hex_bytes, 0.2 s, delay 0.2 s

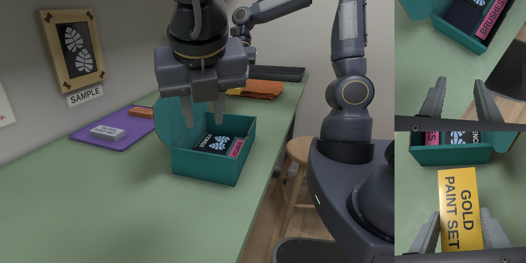R 123 237 853, -16 86 -48, -95 0 32, 49. L 4 155 368, 3 90 44, 99 -8 8, 35. Base. Camera 371, -2 44 90, 100 4 0

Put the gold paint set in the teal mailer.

8157FD8068008008009147E97F97FB800800800AF17BDA6F754
